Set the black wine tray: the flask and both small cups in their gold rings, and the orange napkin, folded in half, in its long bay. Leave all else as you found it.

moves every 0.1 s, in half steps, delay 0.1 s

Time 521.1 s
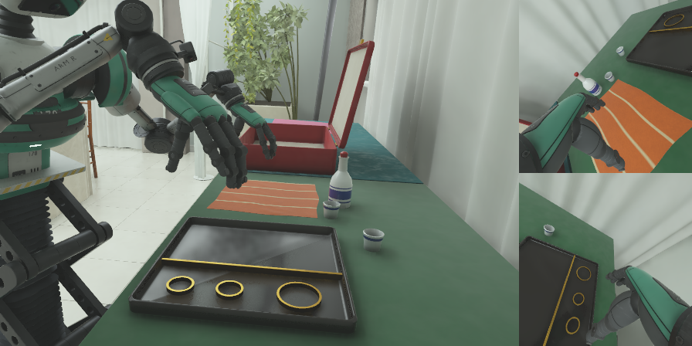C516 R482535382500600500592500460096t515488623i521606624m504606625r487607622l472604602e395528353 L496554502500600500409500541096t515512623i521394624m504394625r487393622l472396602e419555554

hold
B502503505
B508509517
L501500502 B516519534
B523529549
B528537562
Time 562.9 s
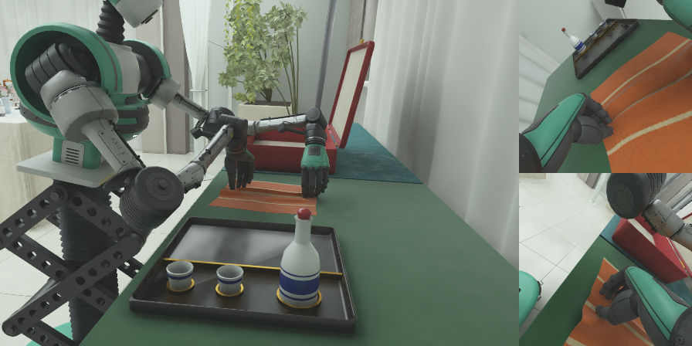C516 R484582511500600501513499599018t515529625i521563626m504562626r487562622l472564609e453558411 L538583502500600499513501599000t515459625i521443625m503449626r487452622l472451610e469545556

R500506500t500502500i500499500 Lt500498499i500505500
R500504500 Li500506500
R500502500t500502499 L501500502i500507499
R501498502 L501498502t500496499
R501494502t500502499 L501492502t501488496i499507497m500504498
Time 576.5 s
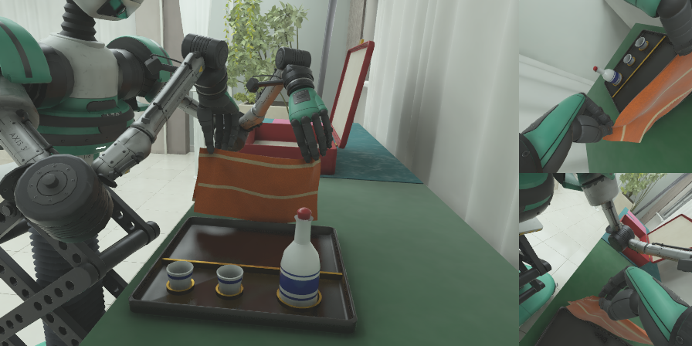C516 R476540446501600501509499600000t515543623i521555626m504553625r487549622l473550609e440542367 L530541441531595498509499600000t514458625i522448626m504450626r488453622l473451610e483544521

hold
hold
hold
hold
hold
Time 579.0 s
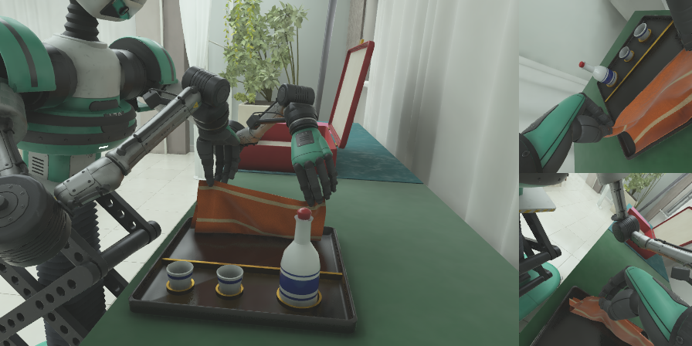C516 R477555434500600500508500600000t515543623i521555626m504553625r487549622l473550609e427548359 L531559428530595498509499600000t514458625i522448626m504450626r488453622l473451610e480549514

hold
R499500498
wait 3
R499500498 L500500500
R499502498 L500502500
Re491492502 Le494492502
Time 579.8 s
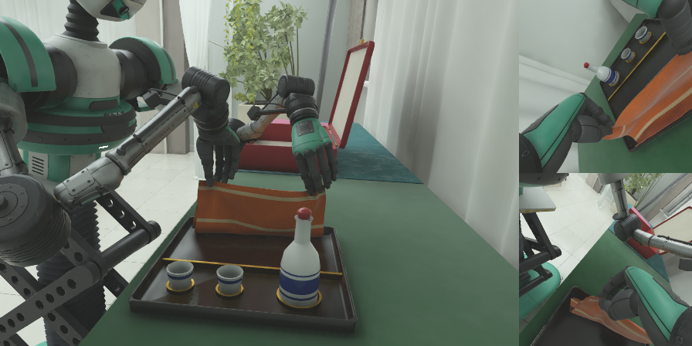C516 R477555435500600500508500600000t515543623i521555626m504553625r487549622l473550609e427548359 L531556430531595498509500600000t514458625i522448626m504450626r488453622l473451610e481548515

R499502498e484484502 Le488482501
Re478474501 L498498497e484474502
Re477472502 Le482472503
Re475468503 Le481468504
Re474466505 Le478466504
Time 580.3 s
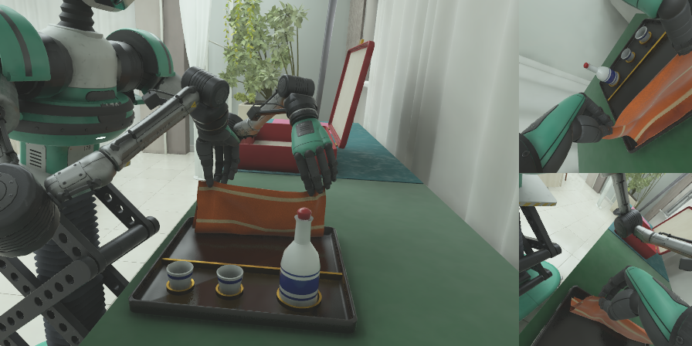C516 R477555434500600500508500600000t515543623i521555626m504553625r487549622l473550609e423544359 L531556430531595498509500600000t514458625i522448626m504450626r488453622l473451610e478544516

R500502500e474464505 Le478464504
Re474462505 Le478462501
Re476462505 L500500500e480462500
Re476464505 Le482462499
R497500500e481468504 L500500500e483466500
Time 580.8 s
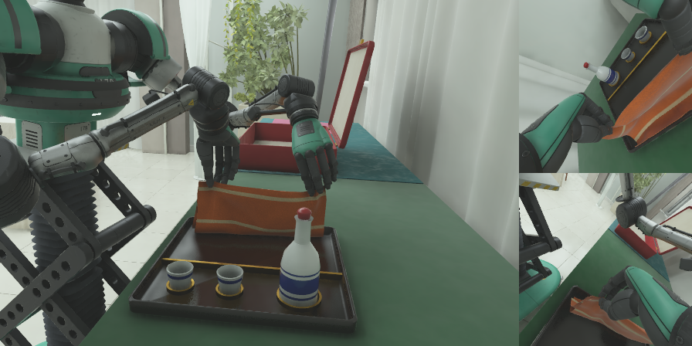C516 R477555434500600500508500600000t515543623i521555626m504553625r487549622l473550609e417534360 L531556430531595498509500600000t514458625i522448626m504450626r488453622l473451610e473534516

Re484470505 Le486470501
Re488476504 Le489476498
Re492480503 L500498500e492480499
R500498500 L500498500e494486499
hold
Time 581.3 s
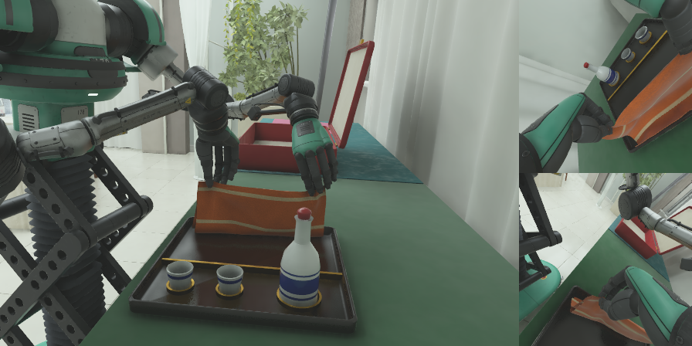C516 R477555434500600500508500600000t515543623i521555626m504553625r487549622l473550609e414527361 L531556430531595498508500600000t514458625i522448626m504450626r488453622l473451610e469527516

hold
hold
hold
hold
hold
R498512491 L500510493
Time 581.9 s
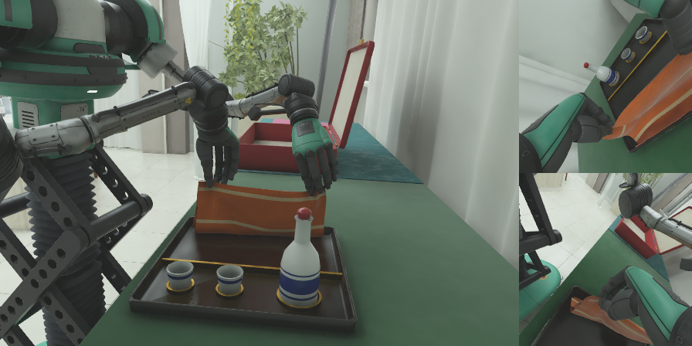C516 R477555434500600500508500600000t515543623i521555626m504553625r487549622l473550609e413526361 L531556430531595498508500600000t514458625i522448626m504450626r488453622l473451610e469526516

R500526483 L501524482
R499536471 L500536470
R498536467 L500536463
R497536462 L496534458
R496532461 L495530456
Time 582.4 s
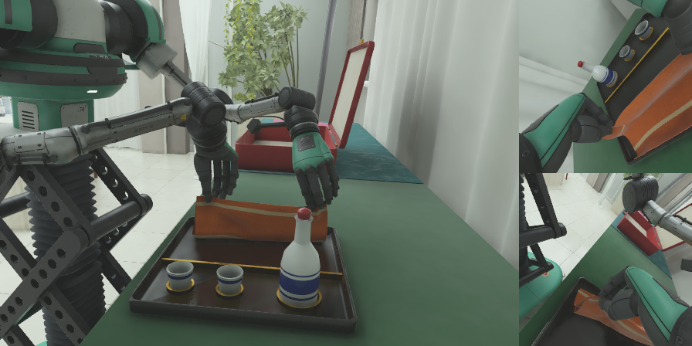C516 R477562428500600500508500600000t515543623i521555626m504553625r487549622l473550609e409527360 L531563424530595498508500600000t514458625i522448626m504450626r488453622l473451610e468527512

R495530459 L494530455499502498500
R496528458 L494528455
R496526458 L496526458
R496526461 L498524460
R496524464497500500500 L497522462
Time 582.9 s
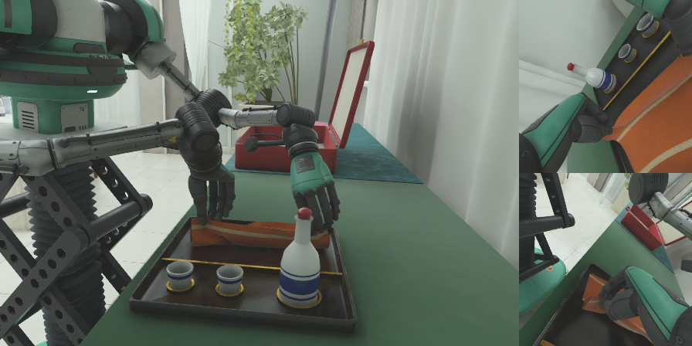C516 R476570418500600500508500600000t515543623i521555626m504553625r487549622l473550609e404527356 L530571413531595497509500600000t514458625i522448626m504450626r488453622l473451610e468527502

R497520465 L497520465
R496518471 L497518470
R495516474 L498516474
R498514477 L499512478
R499510481 L497510482
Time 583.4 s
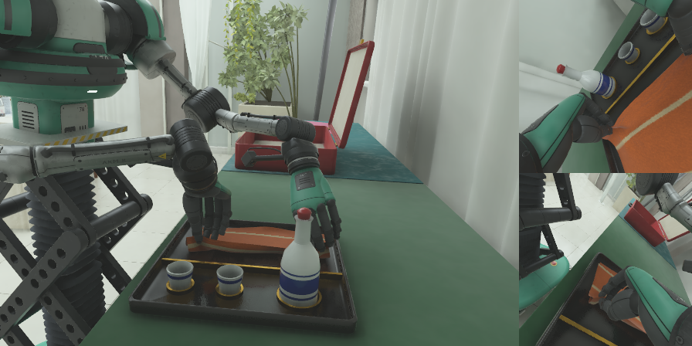C516 R475575410500600499508501600000t515543623i521555626m504553625r487549622l473550609e400526354 L530576404531595497509500600000t514458625i522448626m504450626r488453622l473451610e467525494

R497506490 L497506490
hold
hold
L501498502
hold
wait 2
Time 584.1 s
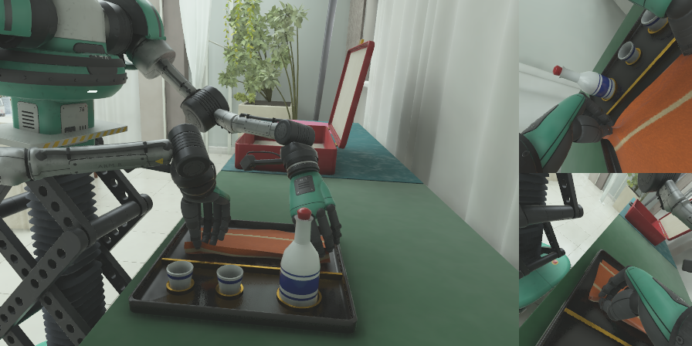C516 R475576408500600499508501600000t515543623i521555626m504553625r487549622l473550609e399526354 L529577403531595497509500600000t514458625i522448626m504450626r488453622l473451610e467525491

L503498500
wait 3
Rt502512495i500490496m500497498r500501500l499501500 Lt503479492i498511495m500506496r500498500l499498500
Rt501502499i500497499m500503500r500507500l499506501 Lt502492496i499500499m500498498r500493500l498493501
Rt500490501i500506499m500510500r500511500l498512501 Lt501507499i499491499m500489499r499481502l498482501
Rt500486502i500509500m500511501r500514500l500513500 Lt501514499i500488500m501487499r500487500l500487500
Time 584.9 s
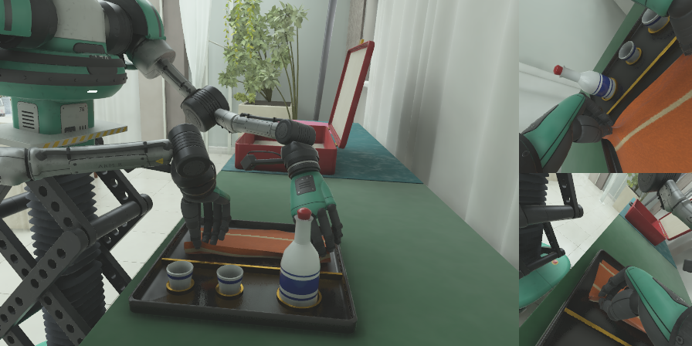C516 R475576408500600499508501600000t515543623i521556626m504554625r487551622l472552609e399526354 L530577403531595497509500600000t514457625i521447626m503449626r488451622l472449610e467525491

Rt500485502i500510500m500509501 Lt501516500i500488499m501487500
Rt500492501i500506500r500506499l501506499 Lt500510500i500494500m500494500r500496499l502496499
Rt500498500i500501500m500501500 Lt500503500
Li500501500
Rl500501500
